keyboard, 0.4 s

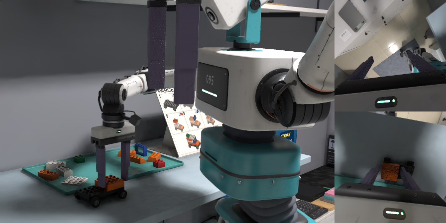R -151 449 1280, 0 100 0, -71 0 -70, 74. L 4 79 606, 0 100 0, -27 0 96, 128. Base. Camera 507, 0 18 98, 100 -2 0

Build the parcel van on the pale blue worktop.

R> a46 r37 w30 e13 z4
